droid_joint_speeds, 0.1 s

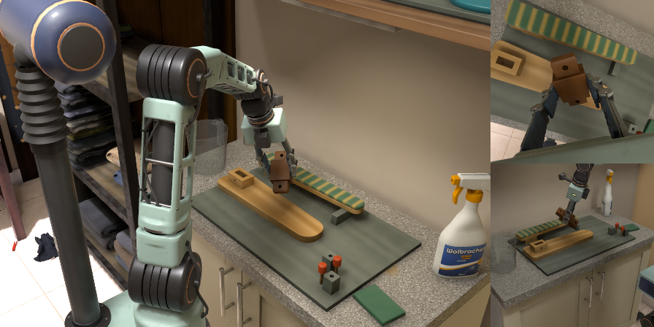R joints -35 9 -7 110 -13 43 0, 497 200 152, 37 0 -93, 56 -80 22, 53. Torso joints 277. Base. Camera -314 -647 865, 54 66 -51, 77 -64 -1

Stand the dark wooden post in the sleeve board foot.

[-0.53, -0.11, -0.01, 0.31, -0.89, -0.49, 1.60, 0.69, 0.000, 0.000, 0.000, 0.00]
